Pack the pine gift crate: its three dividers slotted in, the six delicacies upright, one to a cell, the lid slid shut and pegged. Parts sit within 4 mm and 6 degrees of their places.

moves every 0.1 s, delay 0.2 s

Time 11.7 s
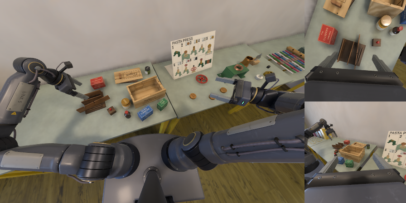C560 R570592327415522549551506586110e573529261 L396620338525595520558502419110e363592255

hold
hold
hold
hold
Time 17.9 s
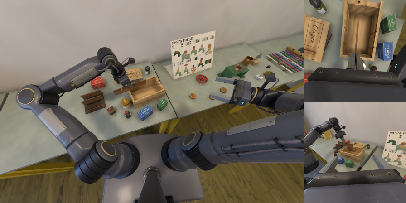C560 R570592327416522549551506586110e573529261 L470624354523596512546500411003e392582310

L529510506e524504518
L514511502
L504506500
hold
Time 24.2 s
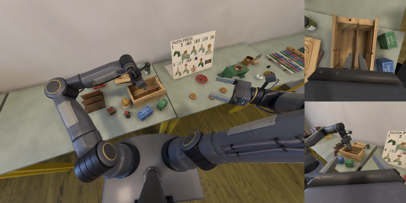C560 R570592327415521549551506586110e573529261 L482634358528595514544500410018e396588316

L434502498
L433504499500501500500e468512462
L435504499500501500500e474515466
L434504499
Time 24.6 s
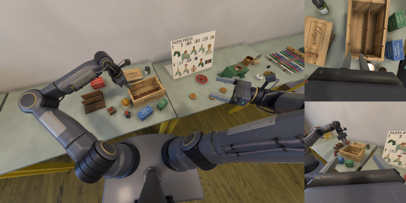C560 R570592327415521549551506586110e573529261 L455631358529595514544500410024e380589299

L434503499
L435503498500501500500
L435504499e489510477
L434507499e491512480
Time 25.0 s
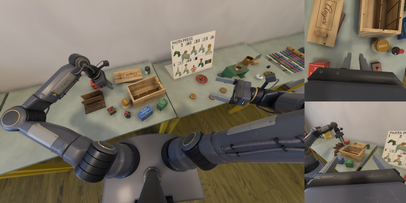C560 R570592327415521549551506586110e573529261 L426633358530594514543500410024e370594284

L440510499500501500500
L450513499
L467515499
L484514499
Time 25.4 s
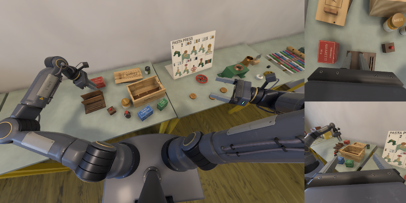C560 R570592327415521549551506586110e573529261 L395636357531594514541500409024e365599274

L495508499
hold
L501499500
hold
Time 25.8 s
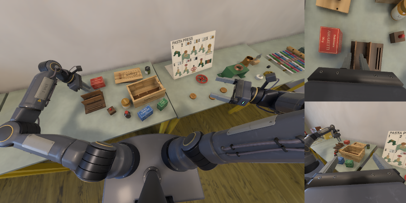C560 R570592327415522549551506586110e573529261 L389641357531594513541500409024e365601273

hold
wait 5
L501499499
L502499499
hold
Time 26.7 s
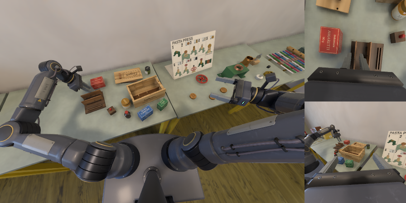C560 R570592327415522549551506586110e573529261 L389641357531594513541500409024e365601273

hold
hold
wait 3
L500505499501500500500
L500510499
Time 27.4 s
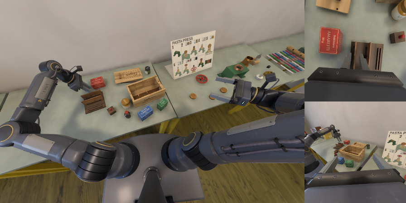C560 R570592327415522549551506586110e573529261 L389641357531594513541500409024e365601273

L500514499
L500515499
L500515499
L501511499
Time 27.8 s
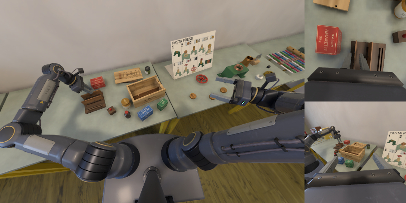C560 R570592327415522549551506586110e573529261 L389646357531594514541500409024e364603272

L501507499
L500503499
L500501499
hold
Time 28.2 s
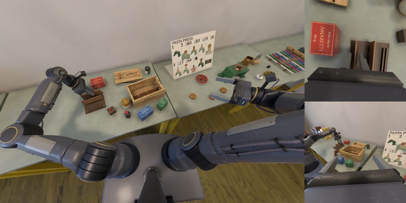C560 R570592327415522549551506586110e573529261 L389651357531594514541500409024e364606272

L500499499500500500476
hold
hold
hold
hold
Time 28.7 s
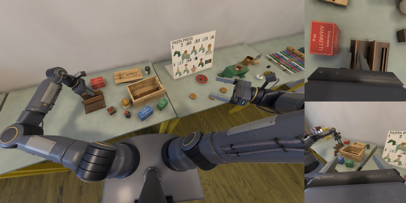C560 R570592327415522549551506586110e573529261 L389651357531594514541500409024e364606272

hold
hold
hold
L501492499e500501501
Re500499501 L503483500500499500500
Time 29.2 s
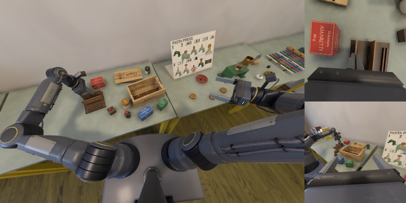C560 R570592327415522549551506586110e573529261 L389651357531594514541500409003e364606272

L511472501500495500500
L521464501500490500500
L537465502500483500500
L552474504500476500500
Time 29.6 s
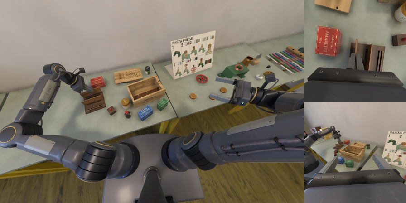C560 R570592327415522549551506586110e573529261 L394640358529594516548500412003e365601273

L560482504500472500500
L562487504500471500500
L561490504500470500500e516472524
L561490504500470499500e521472530
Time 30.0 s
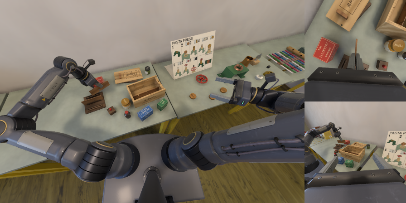C560 R570592327415522549551506586110e573529261 L417632360520594526578501437003e368589277

L562490504501470499500e528471536
L561490503501470500500e536470540
L560491503500470500500e543472542
L561491503500470499500e550476544
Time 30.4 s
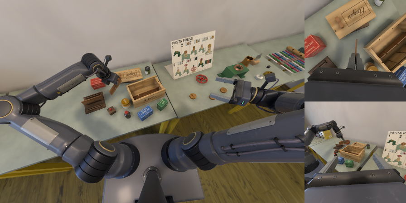C560 R570592327415522549551506586110e573529261 L441628362509594532596501471003e376580288

L560491502500470499500e556482543
L561493502500470500500e561487542
L555498501500473500500e560494536
L548502500501477500500e553499528
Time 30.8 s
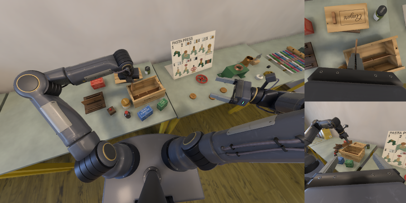C560 R570592327416522549551506586110e573529261 L467625364494594533599501516003e397569307

L531507500501485499500
L516510500500492499500
L504507499500497499500
hold
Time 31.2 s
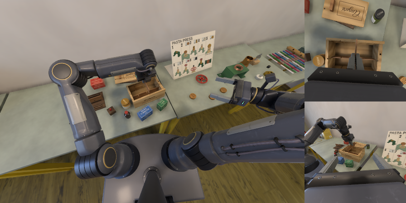C560 R570592327415521549551506586110e572529261 L484628365485594530590501544003e420569320

hold
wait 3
L498499499
hold
L498500499
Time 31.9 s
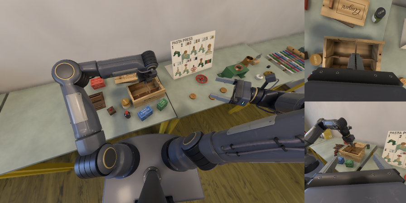C560 R570592327415521549551506586110e573529261 L485628364485594530590500544003e420569320

hold
hold
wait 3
L500501500
L501504501
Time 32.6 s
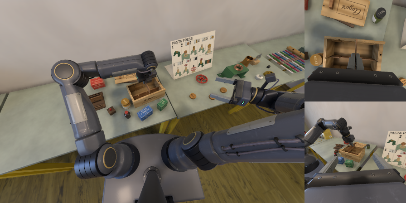C560 R570592327415521549551506586110e573529261 L484629365485594530590500544003e420569320

L501505500
L499504499
hold
L497501498
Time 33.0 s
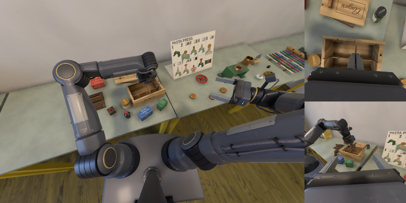C560 R570592327415521549551506586110e573529261 L485630365485594530590500544003e420570321

hold
L497501498
L497501498
L497500498
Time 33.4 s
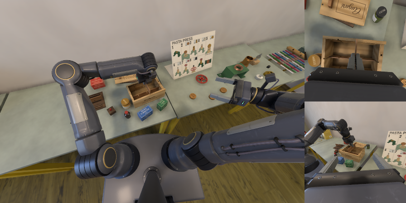C560 R570592327415521549551506586110e573529261 L484631365485594530589500545003e420570321

L497500498
L497501498
L498502498500500501500
L498503499
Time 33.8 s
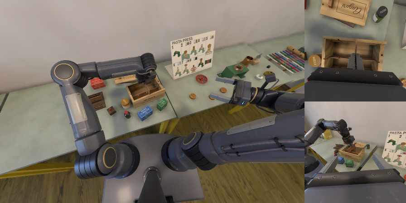C560 R570592327415521549551506586110e573529261 L483631364485594530590500544003e419570320

hold
hold
hold
L500504499
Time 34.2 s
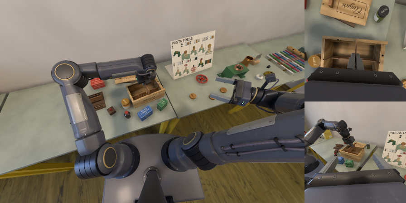C560 R570592327415521549551506586110e573529261 L483632364485594530590501544003e419570321

L500509499
L500512499
L499514499
L499517499
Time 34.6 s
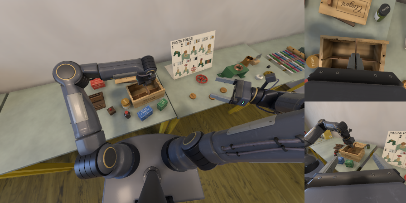C560 R570592327415521549551506586110e573529261 L483635364484594530590501544003e419571321

L500519499
L500520499e500513506
L499520499
L499518499
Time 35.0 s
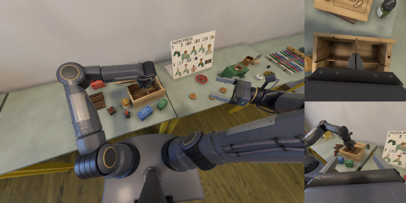C560 R570592327415521549551506586110e573529261 L483642364484594530590501544003e419574323

L499514498
L499511498
L499507499
L499503499
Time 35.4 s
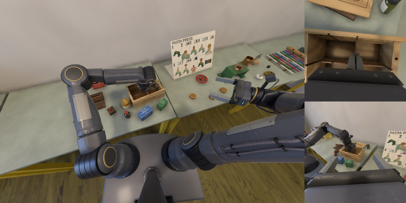C560 R570592327415521549551506586110e573529261 L483650364484594530590501544003e419578325

hold
hold
L499500499500500500515
hold
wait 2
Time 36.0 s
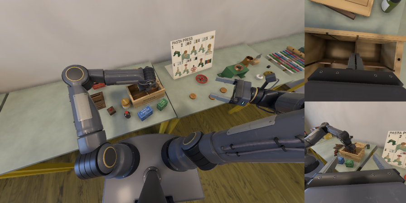C560 R570592327415521549551506586110e573529261 L483650364485594530590501544003e419579325

hold
hold
L500499499
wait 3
L499492499
L499482499
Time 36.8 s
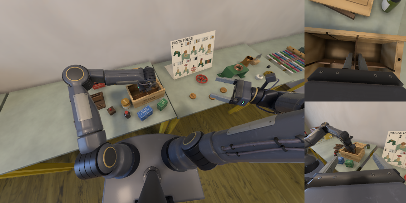C560 R570592327415521549551506586110e573529261 L483651364484594530590501544018e419579325

L499467499
L496456498500498500500e496481490
L477460494500490500500e485481484
L454473490500480500506e473482478
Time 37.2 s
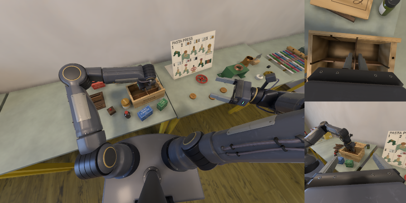C560 R570592327415521549551506586110e573529261 L483640364484594530589501545018e419572322

L440486487500474500500e466484473
L434496485500471500500e464487471
L433502484500470500500e465490470
L433503484500470500500e468491468
